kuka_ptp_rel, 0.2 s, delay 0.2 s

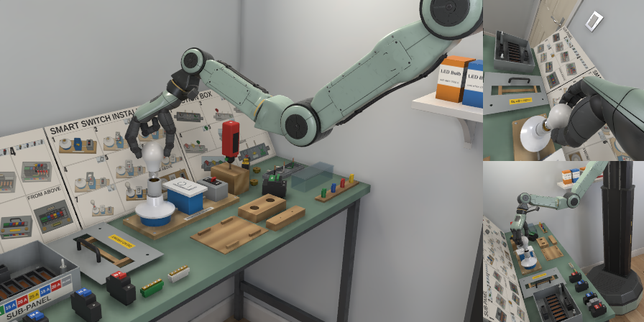R joints 27 42 71 23 -83 -37, 757 -234 1021, 0 0 -100, 97 23 0, 53, tips 20 20 149, 31 92 150, 8 92 150, -13 51 67. Torso joints 721. Base. Camera 292 1089 1518, 16 -92 -35, -98 -17 2

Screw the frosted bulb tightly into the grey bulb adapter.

PTP_REL {A1 0.02, A2 -0.29, A3 -0.71, A4 0.08, A5 0.93, A6 -0.42}
GRIP(38.1)
